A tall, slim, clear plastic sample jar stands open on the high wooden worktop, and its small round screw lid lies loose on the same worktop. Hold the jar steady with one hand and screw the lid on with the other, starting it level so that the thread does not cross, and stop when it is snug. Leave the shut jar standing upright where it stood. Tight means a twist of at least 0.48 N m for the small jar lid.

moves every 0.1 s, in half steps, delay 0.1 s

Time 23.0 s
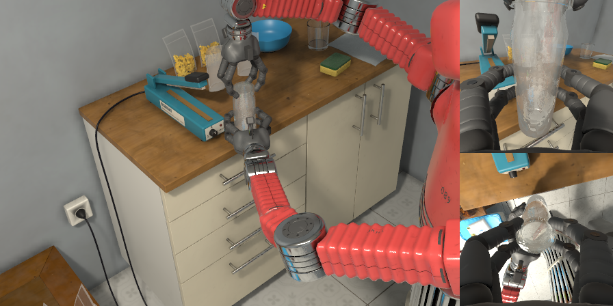C539 R495700562499600500593501538032t519476645i518524645m482528646r482471646e569664589 L495724561485500599599500515050t518534646i518468646m482468646r482533646e523703426

R502502498498616498500i501465484m501461482r501541482
R502500498498616498500i501465484m501461482r501541482
R502502498498614500500i501465484m501461482r501541482
R501502496498618500500i501465484m501461482r501541482
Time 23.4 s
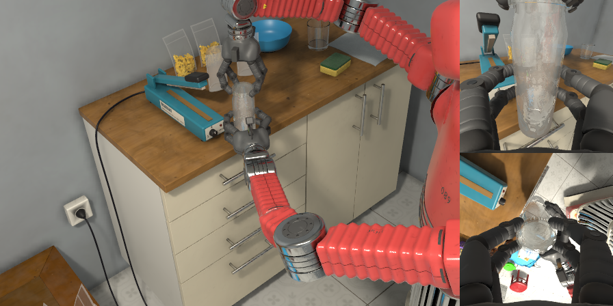C539 R495700562499600500586500450032t519476646i518524645m482528646r482471646e570664589 L495724561485500599599499515050t518534646i518468646m482468646r482533646e523703426

R501502496498616498500i501465484m501461482r501541482e500496502
R500502498498618498500i501465484m501461482r501541482
R500500498498616500500i501465484m501461482r501541482
R500500500500618500500i501465484m501461482r501541482
